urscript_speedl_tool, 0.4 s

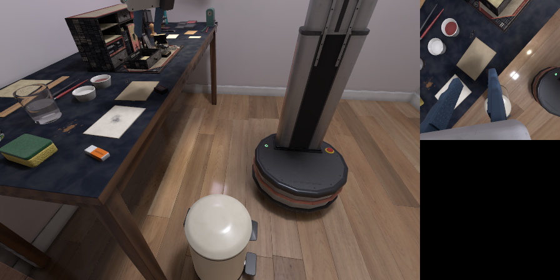R -168 123 679, -36 87 34, 69 0 73, 55. Camera 1073, -2 64 76, 100 4 0

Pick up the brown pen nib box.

speedl(in_tool([-0.038, 0.000, 0.068, 0.00, 0.00, 0.00]), a=5)
rq_move(109)
